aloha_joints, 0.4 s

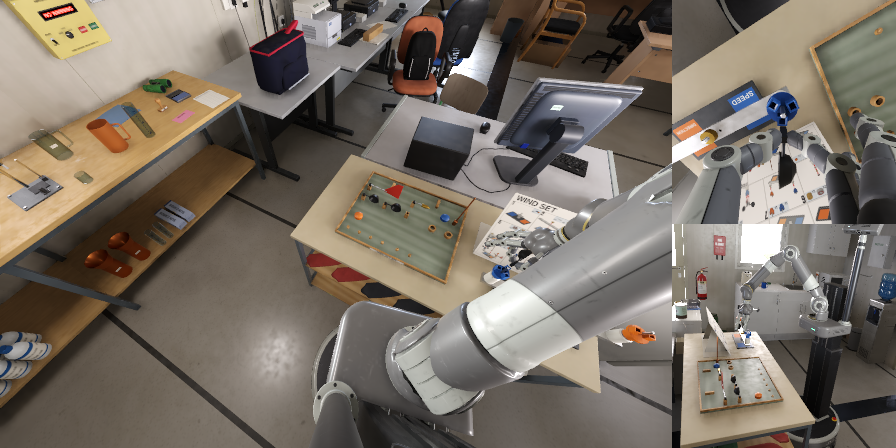R joints 42 32 -1 109 -6 46 -104, 453 -343 212, 5 3 -100, 71 70 6, 4, tips 0 -14 175, 30 95 176, 0 13 177, -30 94 176. Torso joints 870. Base. Camera 7 174 925, 52 14 -85, 25 -97 0
[0.737, 0.550, -0.013, 1.896, -0.105, 0.796, -1.809, 0.02, 0.000, -0.014, 0.175, 0.030, 0.095, 0.176, 0.000, 0.013, 0.177, -0.030, 0.094, 0.176, 0.870, 0.000, 0.000, 0.000]

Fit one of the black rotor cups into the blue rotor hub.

[0.744, 0.532, -0.008, 1.939, -0.089, 0.754, -1.806, 0.00, 0.000, 0.002, 0.168, 0.030, 0.095, 0.176, 0.000, -0.014, 0.163, -0.030, 0.094, 0.176, 0.870, 0.000, 0.000, 0.000]
